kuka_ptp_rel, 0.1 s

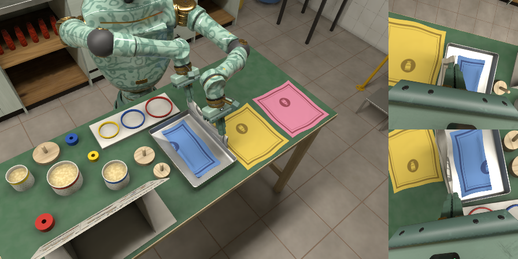R joints 126 -11 -108 94 -113 78 -109, 440 139 984, 40 11 -91, 25 -97 0, 2. L joints 90 31 -71 87 95 -113 -77, 638 190 984, 41 10 -91, 25 -97 1, 2. Torso joints 274. Base. Camera 1226 -207 1905, -55 26 -80, 37 93 5

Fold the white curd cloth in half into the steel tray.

R: PTP_REL {A1 -0.09, A2 -0.10, A3 -0.04, A4 -0.26, A5 0.07, A6 -0.01, A7 -0.18}
R: GRIP(0.0)
L: PTP_REL {A1 -0.07, A2 -0.01, A3 0.05, A4 -0.19, A5 -0.09, A6 0.14, A7 -0.23}
L: GRIP(0.6)
SET_base({forward 1.7, left -1.8, turn_left 0.01})
